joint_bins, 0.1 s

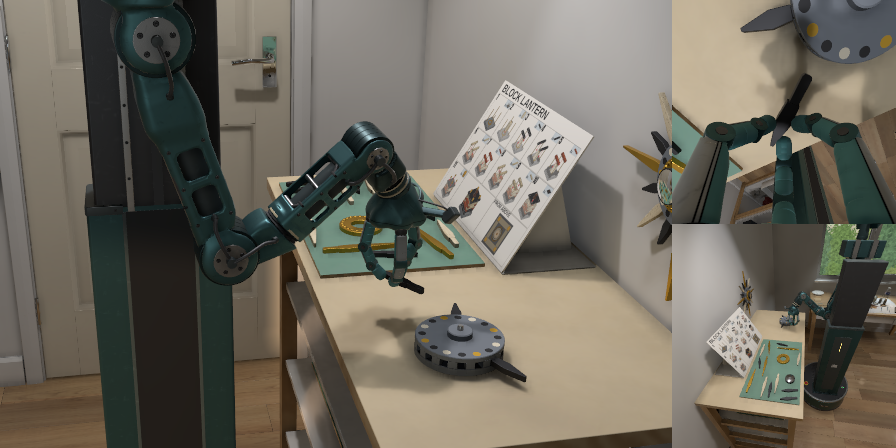R joints -94 10 121 16 -95 162, 26 370 82, -1 -2 -100, 47 -88 1, 19, tips 0 -19 152, 16 9 152, -14 8 152. Torso joints 724. Base. Camera 1344 -32 742, -90 21 -39, 22 98 2

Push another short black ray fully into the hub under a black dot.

129 127 130 128 129 128 7 128 128 128 128 128 128 128 128 128 128 128 128 128
